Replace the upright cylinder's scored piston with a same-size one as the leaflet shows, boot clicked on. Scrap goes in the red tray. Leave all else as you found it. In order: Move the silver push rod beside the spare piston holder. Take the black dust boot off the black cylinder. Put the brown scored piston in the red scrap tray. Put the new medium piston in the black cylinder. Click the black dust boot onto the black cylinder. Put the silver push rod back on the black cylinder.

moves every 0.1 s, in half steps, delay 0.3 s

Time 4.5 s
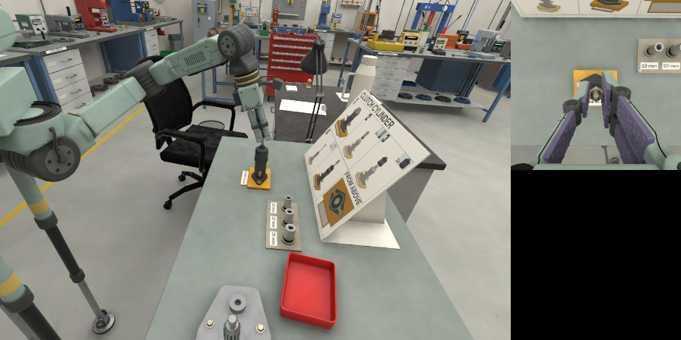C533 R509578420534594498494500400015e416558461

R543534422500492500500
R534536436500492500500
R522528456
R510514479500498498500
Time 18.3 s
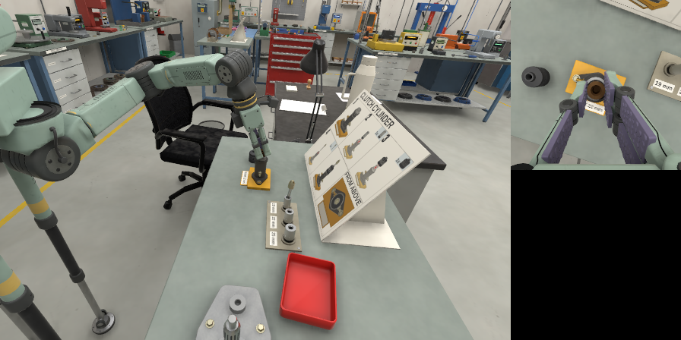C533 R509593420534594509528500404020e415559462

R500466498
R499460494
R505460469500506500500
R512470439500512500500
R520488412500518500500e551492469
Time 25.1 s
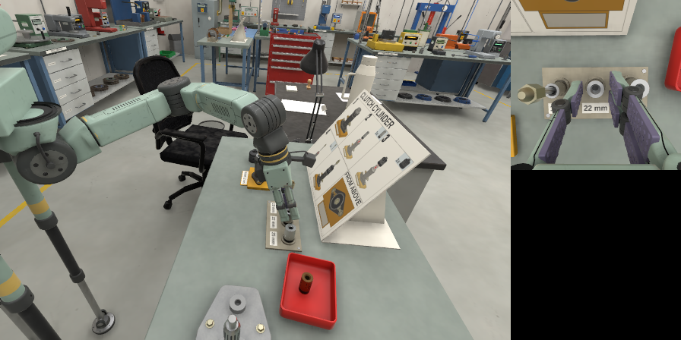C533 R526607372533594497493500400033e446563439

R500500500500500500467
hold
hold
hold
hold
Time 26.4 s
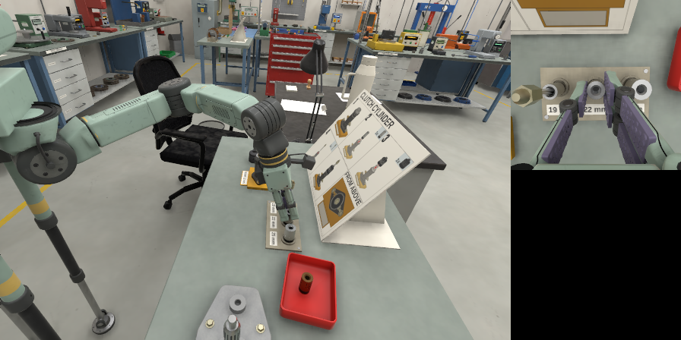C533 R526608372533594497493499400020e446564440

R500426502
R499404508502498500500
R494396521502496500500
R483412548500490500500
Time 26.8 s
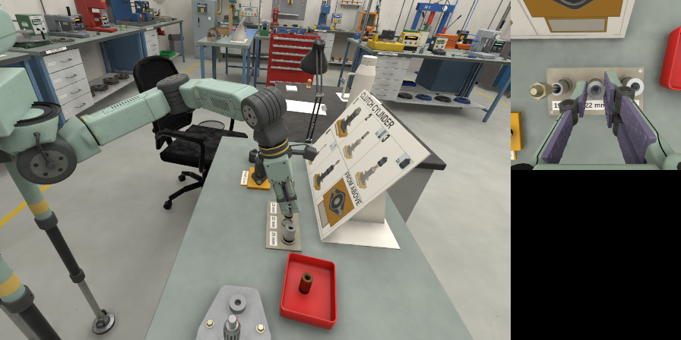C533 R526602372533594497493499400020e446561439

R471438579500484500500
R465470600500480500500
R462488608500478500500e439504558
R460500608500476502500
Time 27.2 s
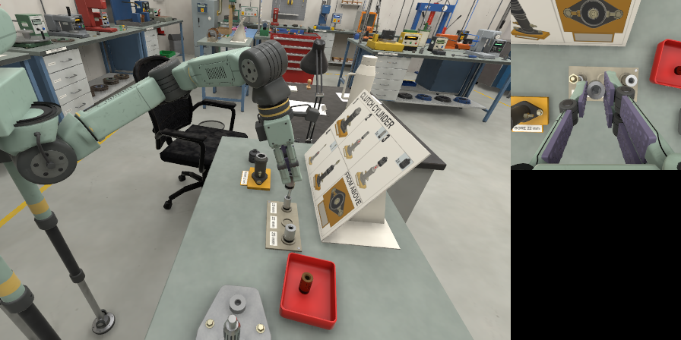C533 R524581379534594499498500400020e442551438

R462502606500478502500
R462502606500478500500
R464504602500478500500
R473520573500484502500
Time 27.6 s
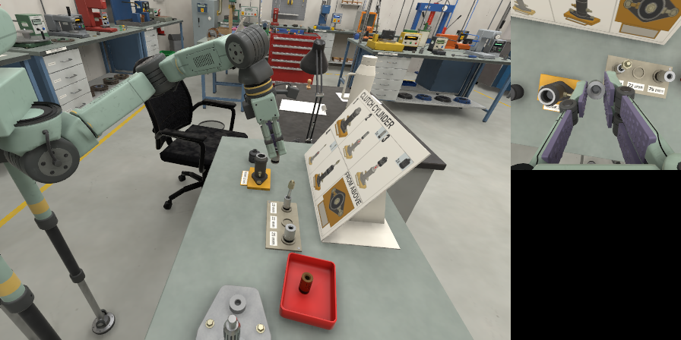C533 R516578401533594504514500401020e430551450

R486532540502490502500
R495528515
hold
hold
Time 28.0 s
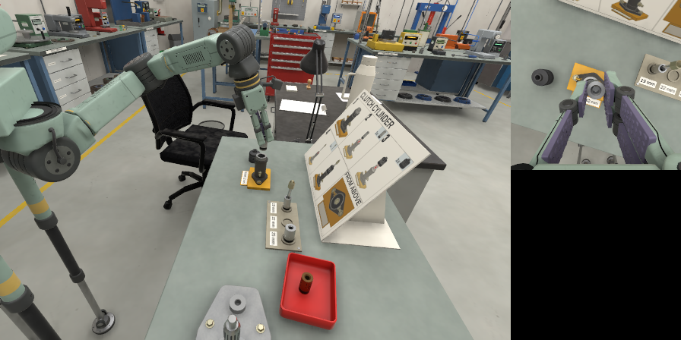C533 R509581419532594508526499404020e417553458

hold
R500508500
R500516500
R500522500
R500522500
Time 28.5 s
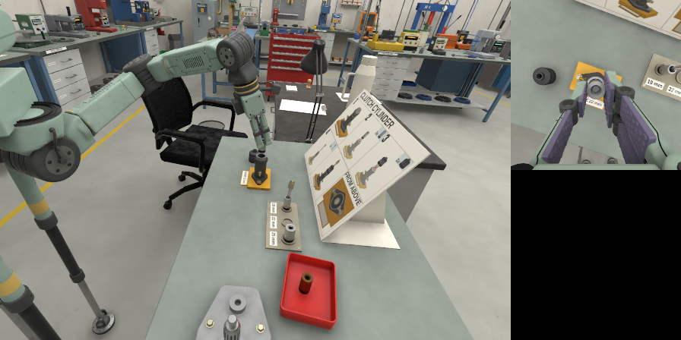C533 R509583420532594510528500404020e416554459

R500526500
R500528500
R500526500
R500518500
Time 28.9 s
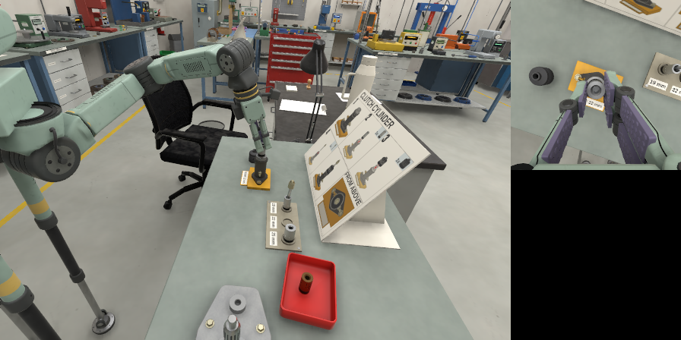C533 R509587420532594510528500404020e416556460

hold
hold
R500502500500500500513
hold
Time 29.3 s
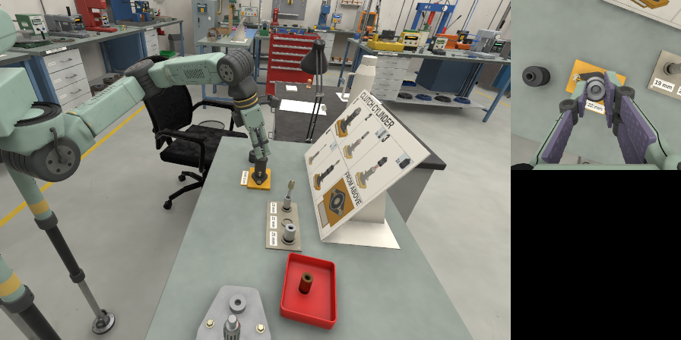C533 R509592420532594509528500404020e415558461

hold
hold
hold
hold
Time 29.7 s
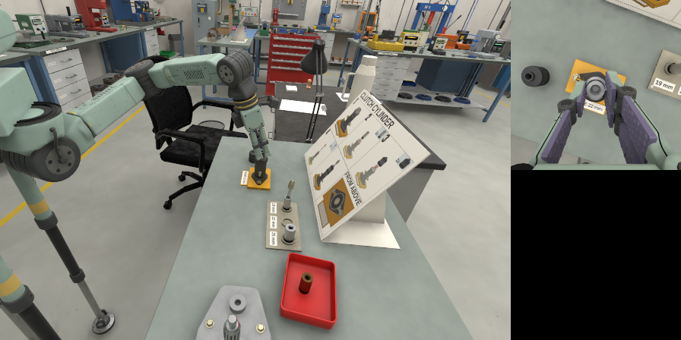C533 R509593420532594509528500404026e415558461

R500482500
R501466506500498500521
R497462530500494500500
R492472561498488500500e479496508
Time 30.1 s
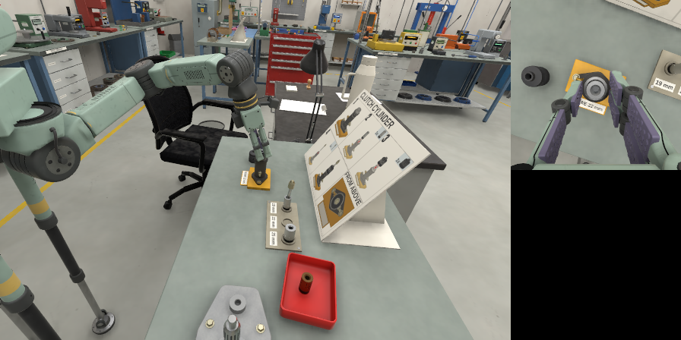C533 R509593420532594509528500404033e415558461

R489492592498484502500e468510517
R488512606500480502500e464516520
R488538602500480500500
R490556585500482500500
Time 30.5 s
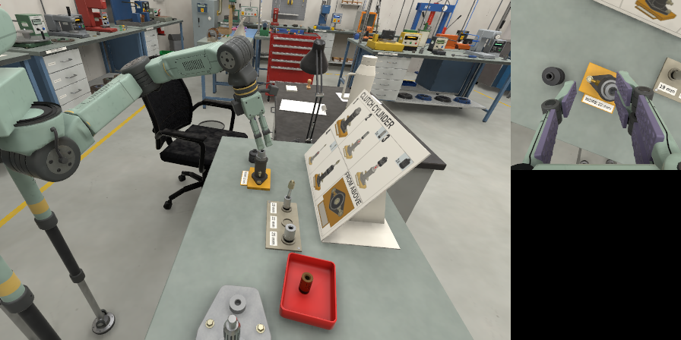C533 R508586428532594511533500406054e413556461

R493564553500488500500
R498556522502494500500
R498534502
hold
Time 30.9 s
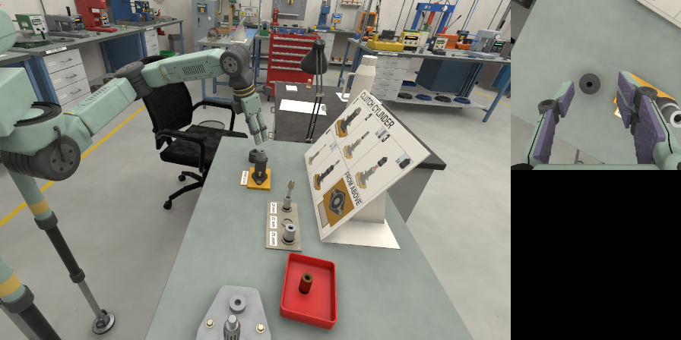C533 R505595448529595514546499411054e405561466

hold
hold
R502518500
R502540500
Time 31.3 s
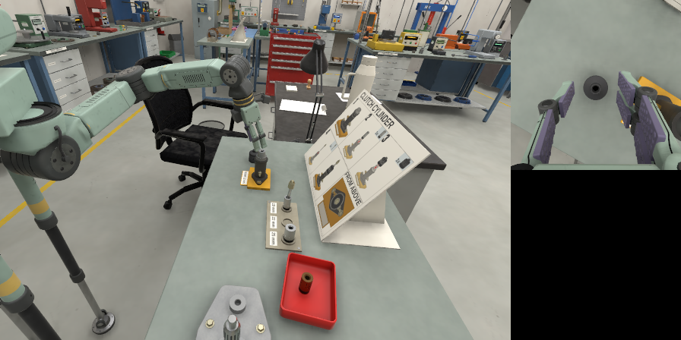C533 R505601449529594515547500412055e404565467

R500556502
R498556502
R500546500
R500530498
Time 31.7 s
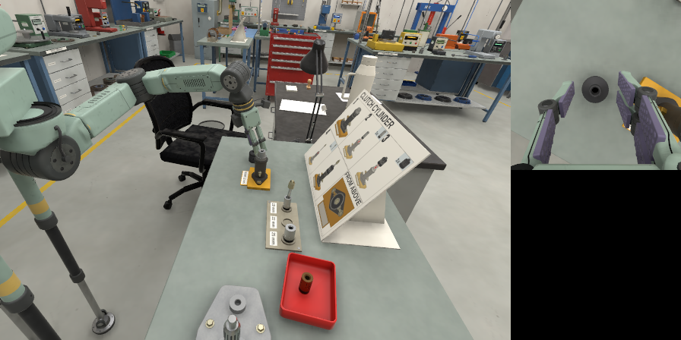C533 R505606449529594515547500412055e404566467

R500514498
hold
hold
R500500500498500500460
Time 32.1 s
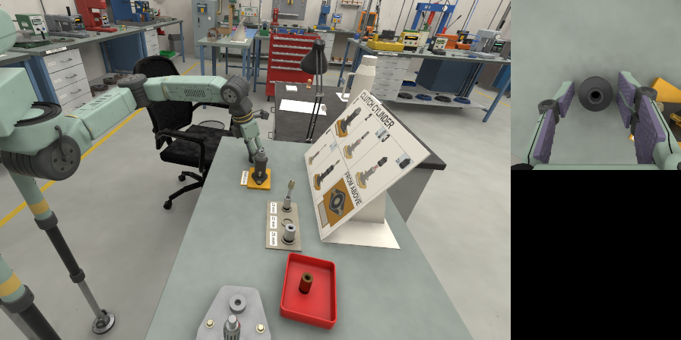C533 R505614449529594515547500412055e403571468

R500500500500500500460
R500500500500500500460
R500500500500500500460
R500500500500500500460
hold
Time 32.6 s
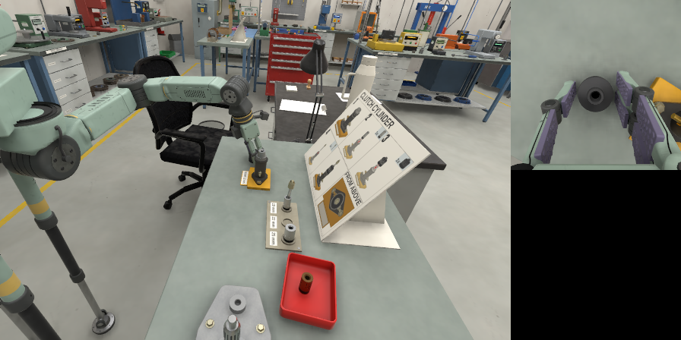C533 R505615449529595515547500412047e403571469

hold
hold
hold
hold
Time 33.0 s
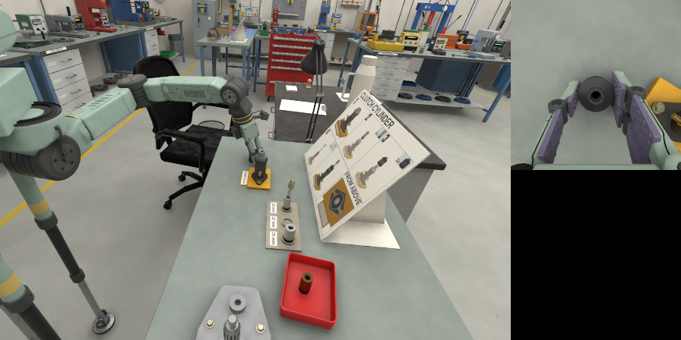C533 R505615449529594515547500412039e403571469

R500488500
R500472500
R500448498
R501430490
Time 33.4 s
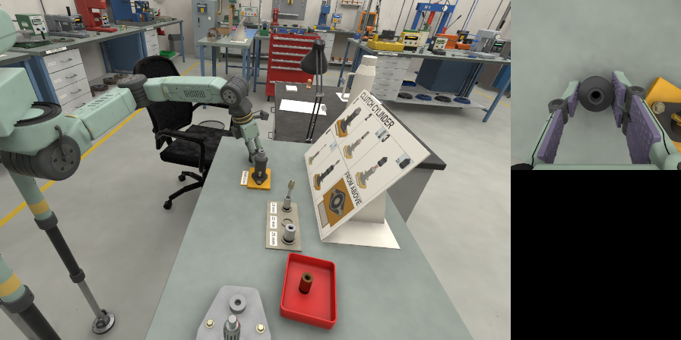C533 R505615449529594515547500412039e403571469

R505416473500504502500
R510410453500510502500
R511420431500514500500
R512436414500516500500e538472478
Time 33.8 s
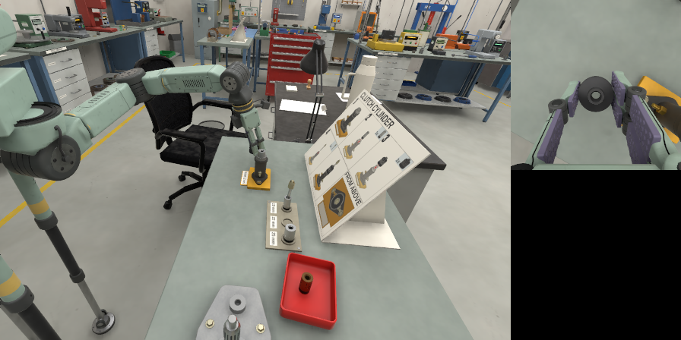C533 R505603448529594515546500411039e403566467

R513446404500518500500
R513458410500518500500
R510484435500514500500
R506512461498510500500
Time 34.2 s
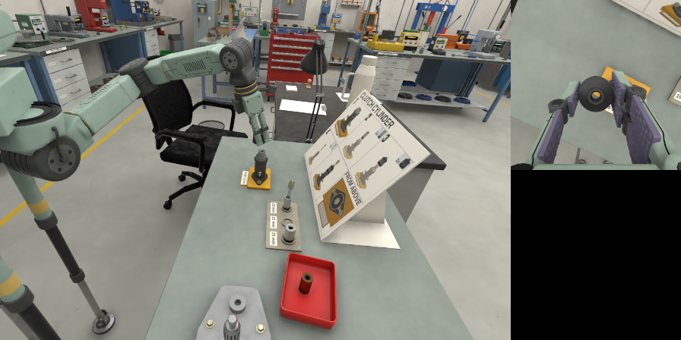C533 R508587433530595512537500407039e410558463

R502518482
hold
R500500500500500500500
hold
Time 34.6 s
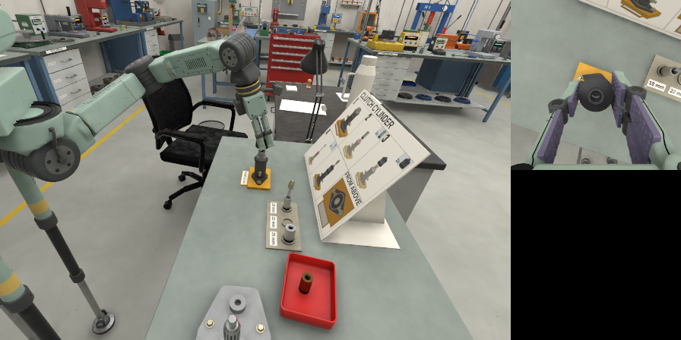C533 R509585420531595509528500404039e417555459

R502502502
R500514502
R500526502
R500530500
R500526500
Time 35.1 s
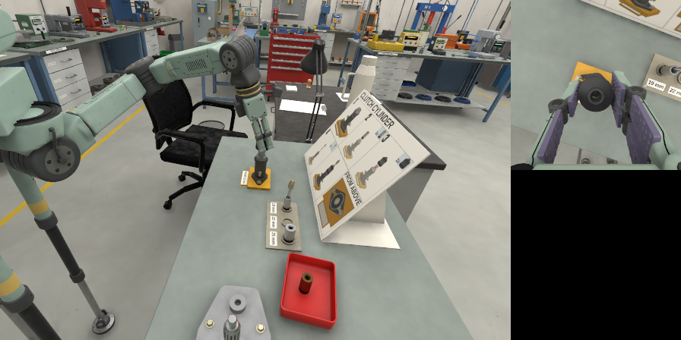C533 R510585420531595509528500404039e417555459

R500522500
R500520500
R500518500
R500520500
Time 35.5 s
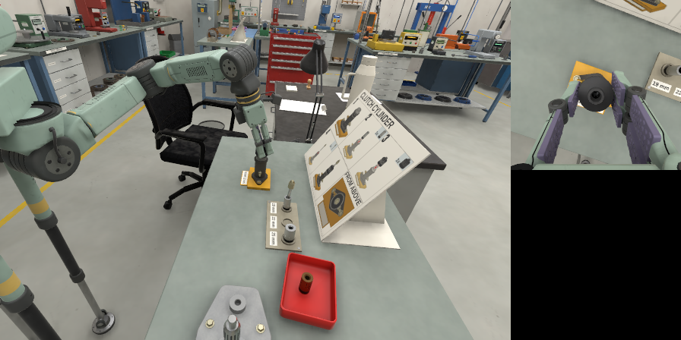C533 R510591420531595509528500404039e417558460

R500516500
R500516500
hold
hold
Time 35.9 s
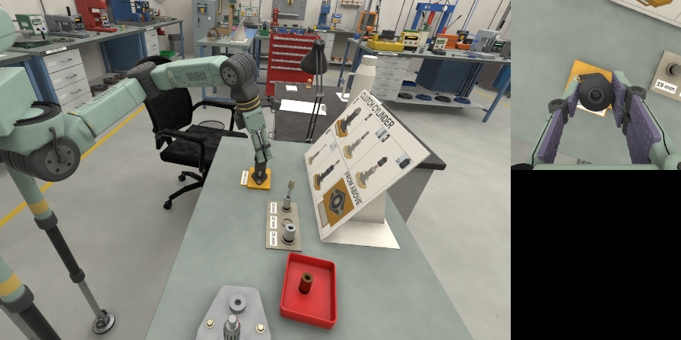C533 R510594420531595509528500404039e416560461

R502508500
R502502500
R502496500
R502492500
hold
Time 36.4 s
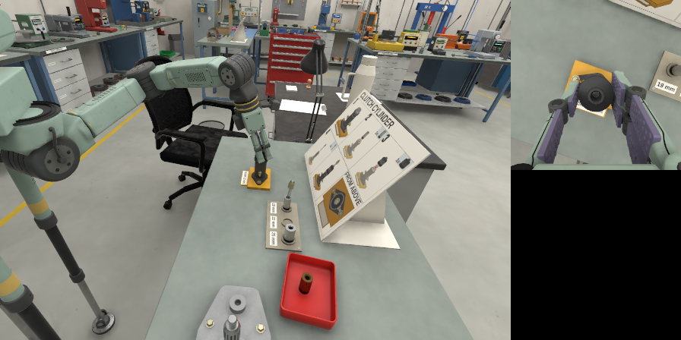C533 R509595420532594509528500404039e416560461

hold
R502494500
R500498500500500498515
hold
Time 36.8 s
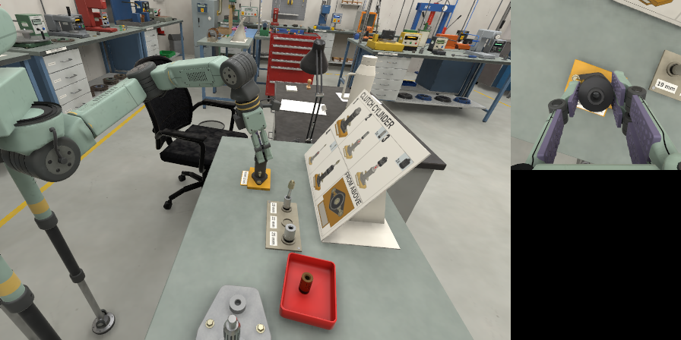C533 R509595420530595509528500404039e416560461

R500500500
hold
hold
hold
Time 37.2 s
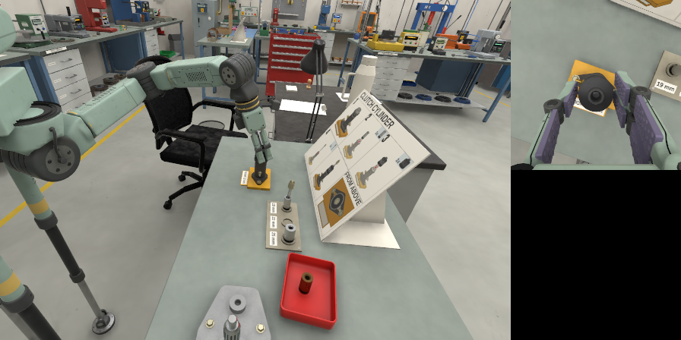C533 R509594420531595509528500404050e416560461

R500490500
R500476500
R500458500
R502448496500502500476
R514450477500506500500
